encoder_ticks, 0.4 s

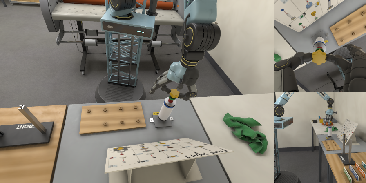R joints -48 38 -23 99 19 48 124, 645 360 235, 0 1 -100, -30 -95 -1, 35, tips 0 -34 158, 30 94 176, 0 25 159, -30 95 176. Torso joints 580. Base. Camera 1073 194 701, -66 0 -75, -13 99 11
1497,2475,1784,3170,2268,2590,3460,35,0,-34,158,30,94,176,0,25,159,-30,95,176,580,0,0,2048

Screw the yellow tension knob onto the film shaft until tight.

1415,2506,1668,3167,2364,2616,3868,21,0,-25,155,30,94,176,0,14,156,-30,94,176,580,0,0,2048
